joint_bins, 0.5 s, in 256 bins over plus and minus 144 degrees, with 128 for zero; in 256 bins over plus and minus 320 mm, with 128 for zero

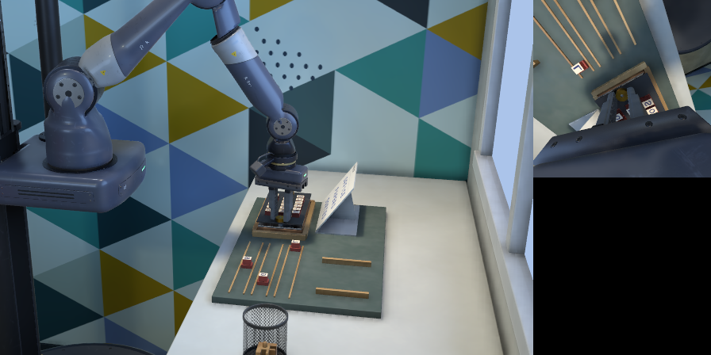R joints -10 57 89 0 34 113, 505 78 65, 0 0 -100, -97 23 0, 21. Torso joints 531. Base. Camera 736 -1554 785, -15 92 -36, 99 17 2

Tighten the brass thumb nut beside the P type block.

128 128 128 128 128 128 84 128 128 128 128
